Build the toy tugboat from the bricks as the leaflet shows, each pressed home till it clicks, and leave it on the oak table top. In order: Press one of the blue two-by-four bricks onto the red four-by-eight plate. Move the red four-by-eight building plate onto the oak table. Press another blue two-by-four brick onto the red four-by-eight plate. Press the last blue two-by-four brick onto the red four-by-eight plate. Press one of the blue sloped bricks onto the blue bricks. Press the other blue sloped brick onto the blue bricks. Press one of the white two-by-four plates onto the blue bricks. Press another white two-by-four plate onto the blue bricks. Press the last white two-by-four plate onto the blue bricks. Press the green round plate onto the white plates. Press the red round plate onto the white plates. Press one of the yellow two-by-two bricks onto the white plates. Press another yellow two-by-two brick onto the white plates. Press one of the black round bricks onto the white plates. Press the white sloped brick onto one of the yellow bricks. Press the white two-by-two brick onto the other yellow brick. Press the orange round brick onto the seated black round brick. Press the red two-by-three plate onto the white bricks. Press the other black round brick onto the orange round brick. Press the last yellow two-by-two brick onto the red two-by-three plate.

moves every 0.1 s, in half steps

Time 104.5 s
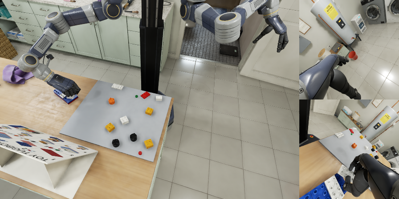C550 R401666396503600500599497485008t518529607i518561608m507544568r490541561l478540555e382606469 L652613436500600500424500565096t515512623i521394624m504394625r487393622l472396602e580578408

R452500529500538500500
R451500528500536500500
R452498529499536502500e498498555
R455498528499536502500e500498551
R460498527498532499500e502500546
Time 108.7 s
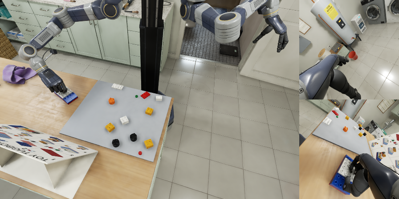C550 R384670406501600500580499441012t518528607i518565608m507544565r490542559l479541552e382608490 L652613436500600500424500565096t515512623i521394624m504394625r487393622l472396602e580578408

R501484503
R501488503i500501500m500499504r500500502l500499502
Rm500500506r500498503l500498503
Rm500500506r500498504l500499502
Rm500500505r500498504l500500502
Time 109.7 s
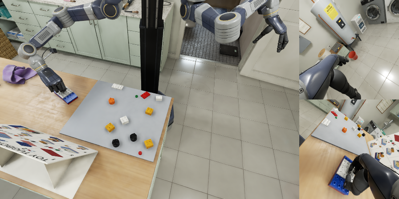C550 R384669405501600499580498440003t518533606i518560608m506544574r490540567l479539560e382607491 L652613436500600500424500565096t515512623i521394624m504394625r487393622l472396602e579578408

R502502501t500502500
R502502501499502497500t500503500
R502502501t500503500
R500506500t500499500
R500514500t500500499i500497499m500500499r500500498l500501499
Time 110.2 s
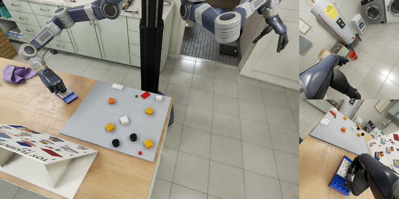C550 R384670405503600499579497439000t518536606i519557608m506544574r490540567l479539560e382609491 L652613436500600500424500565096t515512623i521394624m504394625r487393622l472396602e579578408

R501522503t500502500i500499500m501500500r500500499l500501500
R501530503t500501500i500499499
R501536503t500502500i500498499m500500497r500500497l500500498
R500534504
R500530504m500500497r500500497l501500497
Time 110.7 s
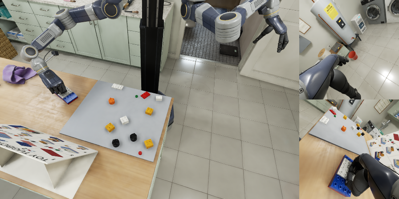C550 R385672404503600497579496438000t517539602i519554604m506544571r490540563l478539557e383611490 L653614436500600499424500565096t515512623i521394624m504394625r487393622l472396602e579578408

R498516506i500499502m500500497r500500497l501501498e499498502
R497504507502500501500e497492503
R498494506m500500497r500500497l500500498
R498486506m500500497l500500498
R500486504t501501501m500500497r500501498l500500498
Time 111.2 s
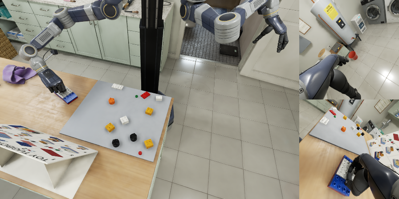C550 R384670405502600498579497438000t517539604i519553606m506544566r490540559l479540554e382609491 L652613435500600500424500565096t515512623i521394624m504394625r487393622l472396602e579578408

Rt500499502i499503502m500500507r500500506l500499505
hold
hold
R511482504500504500500t500495500i499505500r500500502
R527468508500512500500t500490499i499512500
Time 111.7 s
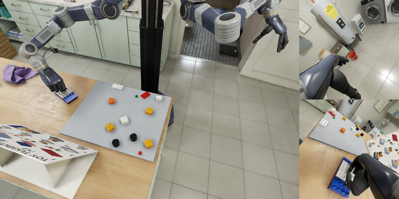C550 R386667405502600498577497436001t518536606i518559608m507544574r490540566l478539559e382608493 L652613435500600500424500565096t515512623i521394624m504394625r487393622l472396602e580578408

R549476512500522500500t500489501e505486543
R567492515500532500500i499507500e510490553
R577498517500536500500t500496501e512490554
R579498517500536500500e511486549
R580498516500536500500e507478537
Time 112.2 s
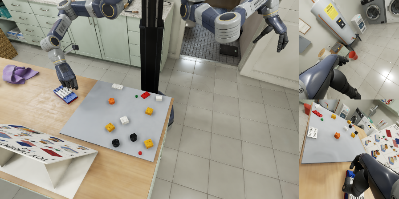C550 R405665409501600498554498416015t518526607i517568608m506544574r490540566l478539559e384604506 L652613436500600500424500565096t515512623i521394624m504394625r487393622l472396602e579578408

R582500516498538499500e504468529
R581500518498538499500e501468515
R583498519501538498500e499486504
R583498519501538498500e501518496
R582500516500536500500e501544485
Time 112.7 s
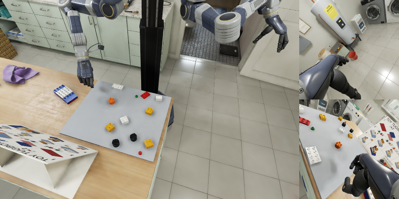C550 R428665414501600498522498402015t518526607i517568608m506544574r490540566l478539559e385600509 L652613436500600500424500565096t515512623i521394624m504394625r487393622l472396602e579578408

R578500515500538500500e503562471
R576498514500538500500e503572452
R576498514497538501500e509584431
R576498514497538501500e523602412
R572500513500536500500e541608404
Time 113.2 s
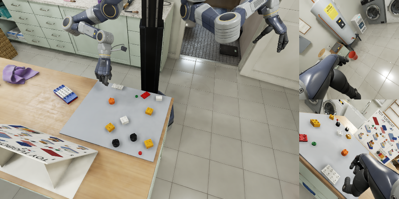C550 R449665418500600497486497401015t518526607i517568608m506544574r490540566l478539559e388622495 L652613436500600500424500565096t515512623i521394624m504394625r487393622l472396602e579578408

R563506514500532500500e554598409
R544522513502522501500
R524534509502512501500
R509524504
R501508503
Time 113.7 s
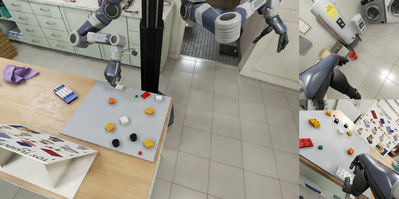C550 R458670420499600497472497404015t518526607i517568608m506544574r490540566l478539559e397637482 L652613436500600500424500565096t515512623i521394624m504394625r487393622l472396602e579578408

R499502502500500500500
R499500502
R499500502
R499508504
R499518504
R499520502
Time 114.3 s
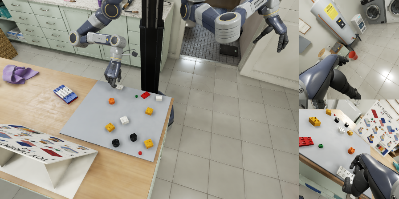C550 R458672420499600497472497404015t518526607i517568608m506544574r490540566l478539559e396637483 L652613436500600500424500565096t515512623i521394624m504394625r487393622l472396602e579578408

R499518502
R499514502
R499508502
hold
R499500502
R499500502
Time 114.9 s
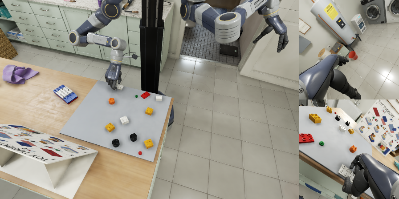C550 R458675420499600497472497404015t518526607i517568608m506544574r490540566l478539559e396636484 L652613436500600500424500565096t515512623i521394624m504394625r487393622l472396602e579578408

hold
hold
Re510512512
Re520522525
Rt500501500i500499500e525524529
R499500502t500505500i501495500
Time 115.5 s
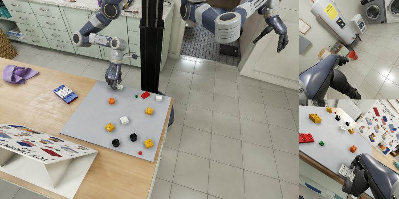C550 R458675420499600497472497404015t518526607i517568608m506544574r490540566l478539559e399640488 L652613436500600500424500565096t515512623i521394624m504394625r487393622l472396602e579578408

hold
R499502502i501495500e492492488
R499502502t500502500i500495500e487488482
Ri500495500e492492488
Rt500499499i500499499
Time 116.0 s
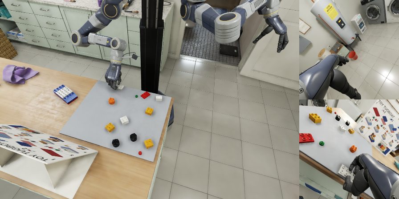C550 R458676420499600497472497404008t518530607i518561609m506544574r490540566l478539559e398638486 L652613436500600500424500565096t515512623i521394624m504394625r487393622l472396602e579578408

Rt500502498i501497498m500500498r500501498l501500498
R499502502m500500497r500500497
Rt500504498i500496498m500500497r500500497l501500497
Rt500502499i500496499m500500497r500500497
R499488502t500501499i500497499m500500497r500500497l500500498
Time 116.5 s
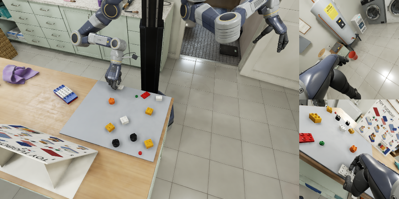C550 R457676420499600497472497404008t518530607i518562608m507544570r490540562l479539556e398638486 L652613436500600500424500565096t515512623i521394624m504394625r487393622l472396602e579578408

R499470502m500500497r500501498l500501498
R489458500500496500500
R470454499500488500500
R449466498500478500500
R429486494500468500500
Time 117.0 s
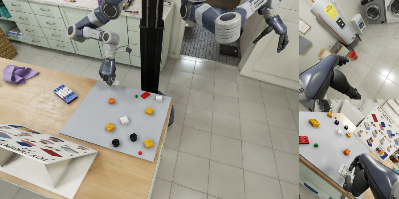C550 R450666419499600498484497401008t518530606i518562608m507544567r490541560l479540555e393631491 L653613436500600500424500565096t515512623i521394624m504394625r487393622l472396602e579578408

R419498494500464500500
R416500496500462500500
R417500494499462497500t500502499i501496498
R417500492499462497500t500503499i501495498r499501499
R430498492498470499500i501494498m500500499r499501498l500501499e489364489
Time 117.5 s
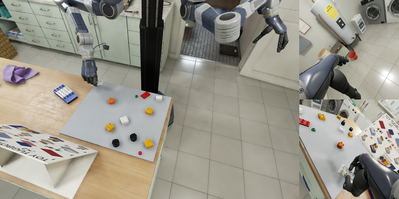C550 R427666417500600498520498402008t518530607i518562608m507544567r490541560l479540554e383592506 L652613436500600500424500565096t515512623i521394624m504394625r487393622l472396602e579578408

R448498495498480499500m500500498l500501498e497396475
R466500500501484498500r500501498e500410461
R468500499500486500500e503420458
R465500497499488502500t499502499i501496498e504450472
R456500496499486502500m500500501r500500501l500499501e501510513
